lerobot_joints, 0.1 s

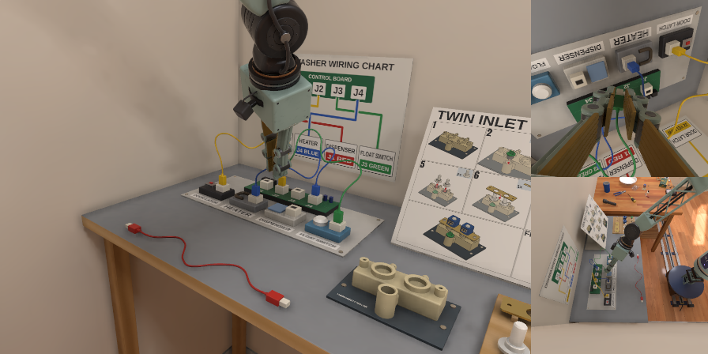R joints -5 47 90 45 19 -13, 1037 162 127, 45 27 -85, 28 87 42, 15. Torso joints 151. Base. Camera 379 -294 379, 76 56 -33, 60 -80 3
{"j1.pos": -4.8, "j2.pos": 46.9, "j3.pos": 90.4, "j4.pos": 44.8, "j5.pos": 18.8, "j6.pos": -12.7, "grip.pos": 9, "t1.pos": 150.8, "forward.pos": 0.0, "left.pos": 0.0, "turn_left.pos": 0.0}

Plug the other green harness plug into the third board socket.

{"j1.pos": -7.5, "j2.pos": 47.8, "j3.pos": 91.3, "j4.pos": 43.6, "j5.pos": 6.6, "j6.pos": -19.4, "grip.pos": 0, "t1.pos": 150.7, "forward.pos": 0.0, "left.pos": 0.1, "turn_left.pos": 0.0}
